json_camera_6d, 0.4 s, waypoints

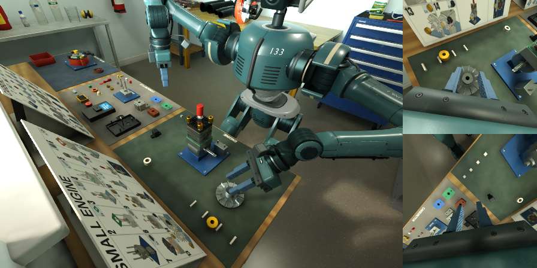R -136 -199 733, -2 74 67, 26 65 -72, 30. L 87 137 544, -72 54 43, -6 -66 75, 39. Base. Camera 528, 2 -75 -67
{"right": {"position": [-0.136, -0.199, 0.733], "rotation": [0.965, -0.160, 0.207, 0.261, 0.648, -0.716], "gripper": 0.030}, "left": {"position": [0.087, 0.137, 0.544], "rotation": [-0.687, -0.517, -0.511, -0.057, -0.663, 0.747], "gripper": 0.039}, "base": [0.000, 0.000, 0.000]}

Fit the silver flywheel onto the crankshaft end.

{"right": {"position": [-0.136, -0.199, 0.733], "rotation": [0.965, -0.160, 0.207, 0.260, 0.648, -0.716], "gripper": 0.030}, "left": {"position": [0.087, 0.160, 0.564], "rotation": [-0.695, -0.508, -0.510, -0.060, -0.665, 0.745], "gripper": 0.039}, "base": [0.000, 0.000, 0.000]}
